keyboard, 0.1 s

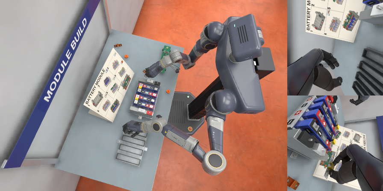R 84 1094 557, -54 77 34, -54 0 -84, 4, tips 15 33 124, 16 59 126, 6 45 63, -10 43 56, -22 42 51. L -30 1073 134, -36 80 -48, 80 0 -60, 29, tips 15 -25 124, 23 -68 125, 6 -69 125, -10 -40 66, -22 -39 60. Base. Camera 1244, 5 94 33, 100 -5 0

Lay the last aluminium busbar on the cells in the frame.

R> d7 r5 s24 q2 x4 thumb -1 -2 0 index 0 1 1
